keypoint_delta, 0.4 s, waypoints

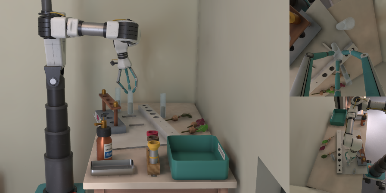R -84 548 2405, 17 97 14, 83 -22 51, 29, tips 0 -19 199, 18 11 200, -19 11 199. Base. Camera 705, 0 24 97, 100 0 0

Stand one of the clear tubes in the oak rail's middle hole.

R481437453512496508484503498t500507498i490493497m509495497 B500500500
